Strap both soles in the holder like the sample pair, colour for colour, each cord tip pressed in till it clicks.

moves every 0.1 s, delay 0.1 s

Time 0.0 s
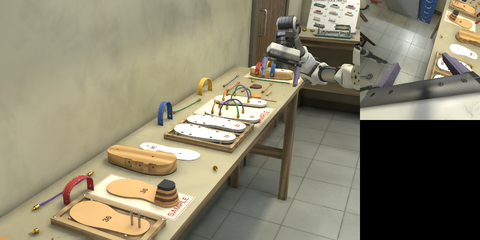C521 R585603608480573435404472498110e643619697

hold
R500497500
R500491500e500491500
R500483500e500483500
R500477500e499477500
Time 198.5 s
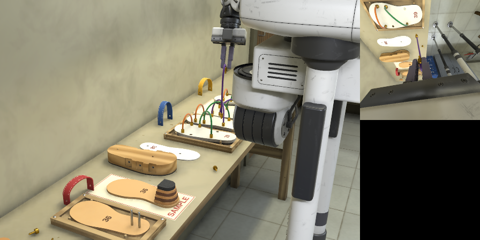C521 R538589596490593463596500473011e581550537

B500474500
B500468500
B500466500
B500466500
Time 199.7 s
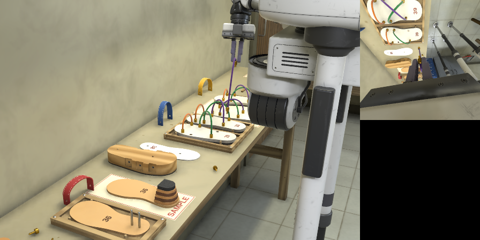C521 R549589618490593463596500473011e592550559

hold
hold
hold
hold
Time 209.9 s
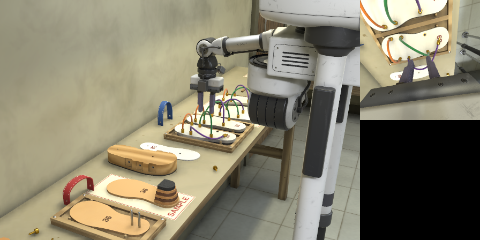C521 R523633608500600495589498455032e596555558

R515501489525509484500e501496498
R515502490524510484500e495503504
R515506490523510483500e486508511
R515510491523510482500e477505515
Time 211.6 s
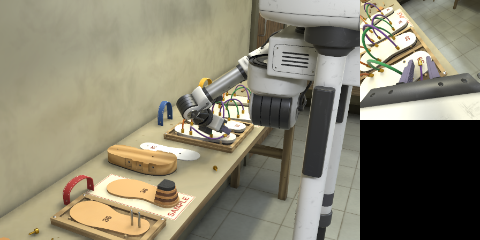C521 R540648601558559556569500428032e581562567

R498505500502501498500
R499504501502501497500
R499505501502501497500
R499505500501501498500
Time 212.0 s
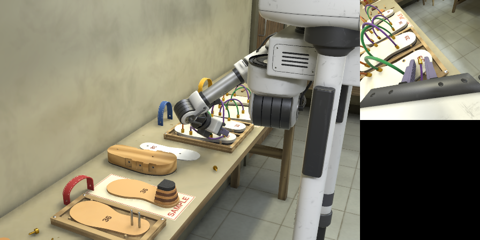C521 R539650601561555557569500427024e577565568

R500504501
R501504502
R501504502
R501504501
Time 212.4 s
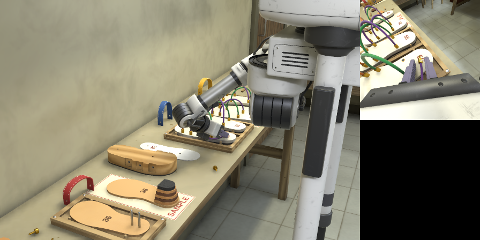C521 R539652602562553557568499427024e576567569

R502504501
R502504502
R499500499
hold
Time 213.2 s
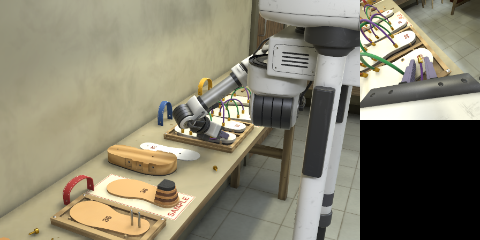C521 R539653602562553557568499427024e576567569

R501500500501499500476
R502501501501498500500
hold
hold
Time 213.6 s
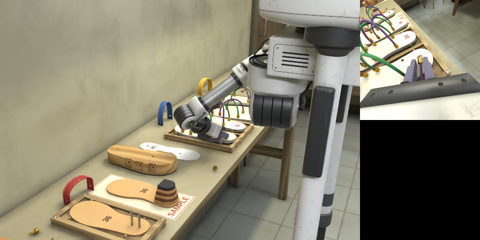C521 R540653602561553559569500428012e576567569

hold
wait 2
R500498500499500502500
R500494501497500504500
R500489502494501507500
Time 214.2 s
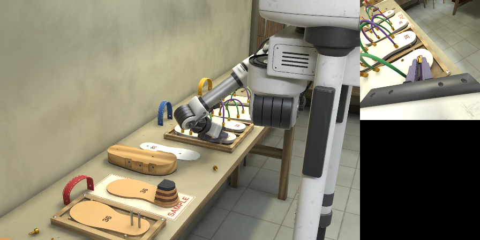C521 R540653602561554559569500428011e577567568

R499486502491502510500
R498483503487503513500
R497481506484503517500
R497480508482504521500
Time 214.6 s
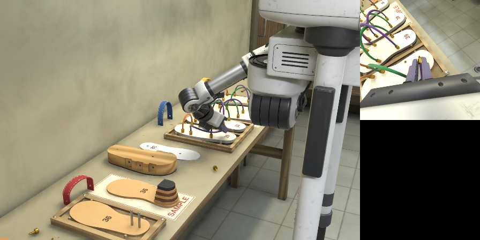C521 R539647603554569548567500426011e586561565

R496480509481504523500
R496483510481504524500
R496487511481505525500
R497493511481505526500
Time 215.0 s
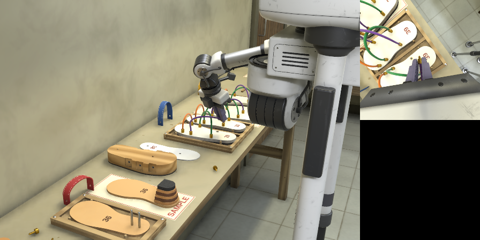C521 R538639607528593522562500422011e600560557

R497499511482505526500
R498506511483504526500
R498510511483504526500
R499514510484504525500
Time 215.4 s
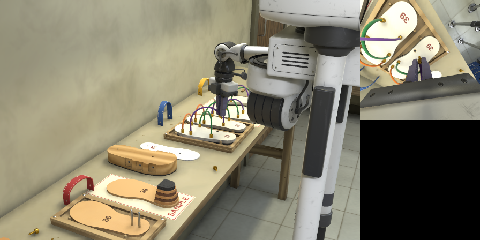C521 R536638612491599494556500417011e608573554

R499517508487504523500
R499516506489504518500
R500513504492503514500
R500510502495502510500
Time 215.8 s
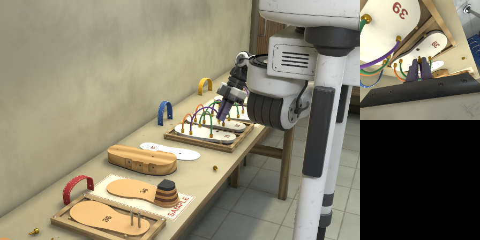C521 R536645615458587475551500414011e609589553

R501507501497501506500
hold
R500501500
R500500500500500500500
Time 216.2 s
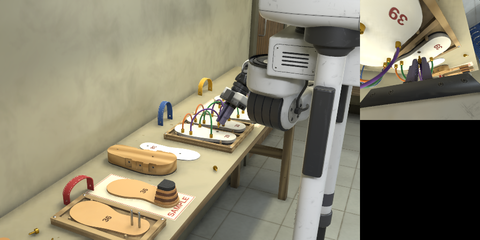C521 R536648616448581471549501413011e609595553

hold
hold
R499503500499500499500
R499505500498500499500
R499506499498500499500
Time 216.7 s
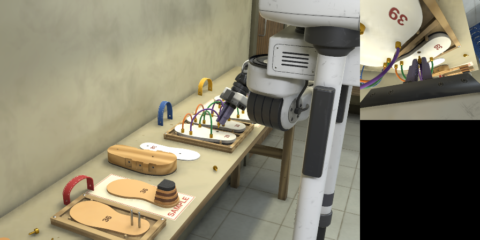C521 R536648616449581471549500413011e608595553

R499506499498500499500
R499506499
R498506499
R499505500
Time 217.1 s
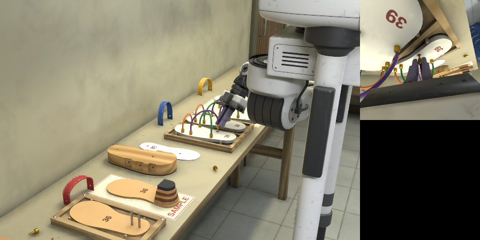C521 R535651615450581469549497413011e607596554

R500504500
R500503500
hold
hold
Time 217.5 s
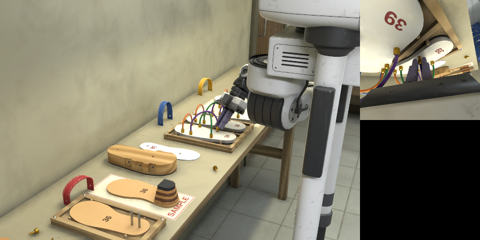C521 R535652615449580469549497413011e606597554

R500504500
R500506500
R500507500
R500508500
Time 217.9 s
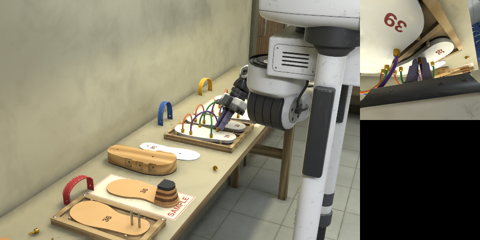C521 R535653615449580469549497413011e606597554

R500509500
R500509500
R500509501
R500510501
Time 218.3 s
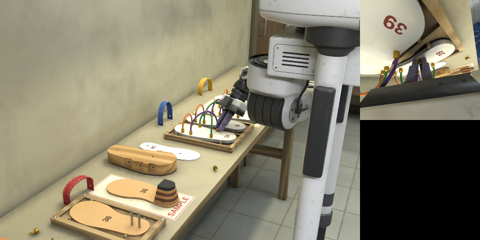C521 R535654615449580469549497413011e606598554

hold
hold
R500505500
R500501500501500498513
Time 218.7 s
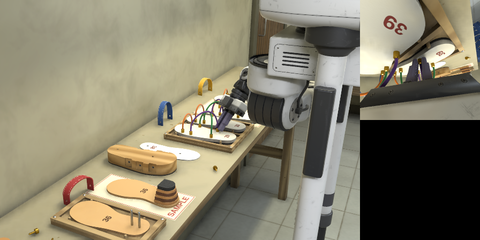C521 R535654615448580468549497413011e606598554

R500500500
R500500500500500499500
hold
hold
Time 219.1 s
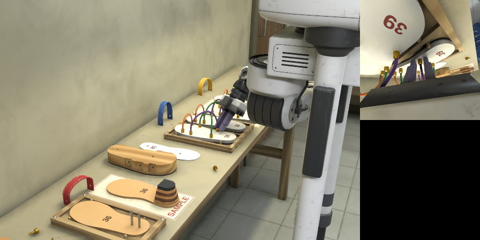C521 R535654615449580468549497413024e606598554

hold
R500499501
R502497501
R504494502
R507489504
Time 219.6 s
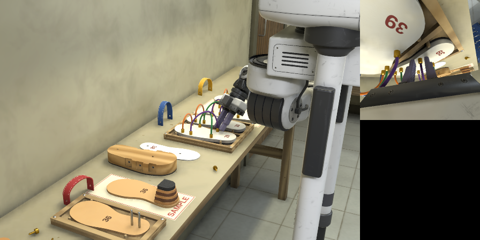C521 R535653615450580468549497413024e606597554

R510484506
R513480508
R514475509500500500512
R513469508
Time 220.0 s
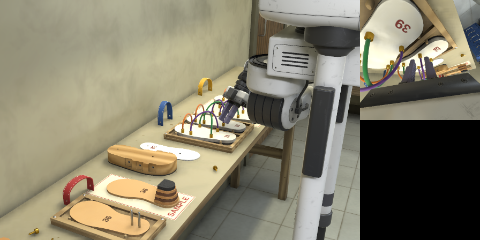C521 R540646618450580469549497413024e607593554

R512464507e500485502
R510456506
R508450505
R506451503
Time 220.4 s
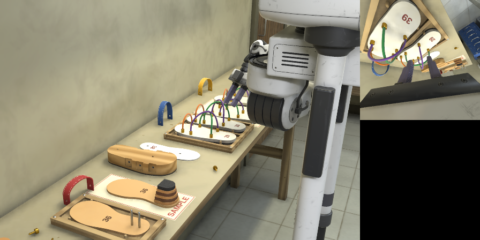C521 R545628622450580469549497413036e607586555

R505457502
R503469501
R502480501
R500491500
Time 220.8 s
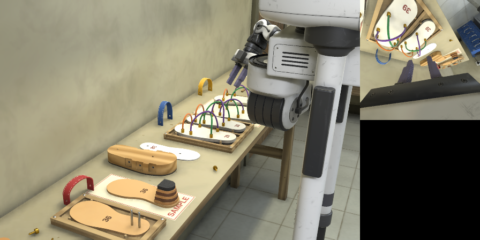C521 R547612623450581469549497413036e606576556

hold
hold
hold
hold
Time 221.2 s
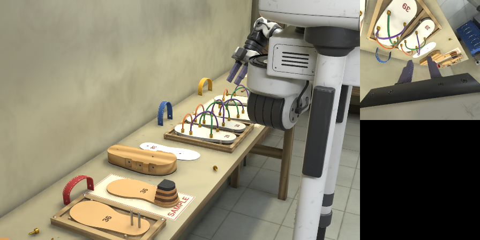C521 R547610623450580469549497413036e606575556

hold
hold
hold
hold
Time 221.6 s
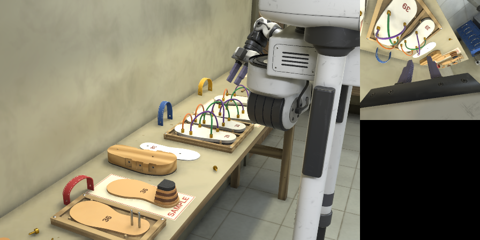C521 R547610623449580469549497413036e606575556

done
